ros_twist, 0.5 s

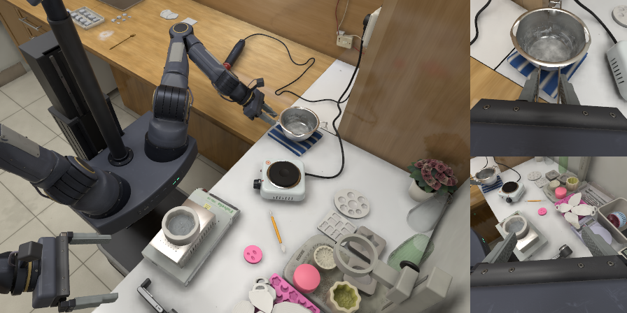R 409 -299 332, 45 69 -57, 84 -55 0, 110. L 316 461 75, 70 35 -63, 45 -89 0, 34. Camera 744 -323 965, -38 49 -79, 79 61 0

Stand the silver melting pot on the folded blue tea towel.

right_twist: {linear: {x: -0.001, y: 0.000, z: 0.000}, angular: {x: 0.00, y: 0.00, z: 0.00}}
right_gripper: {position: 0.110}
left_twist: {linear: {x: 0.001, y: 0.001, z: 0.000}, angular: {x: 0.00, y: 0.01, z: -0.01}}
left_gripper: {position: 0.068}
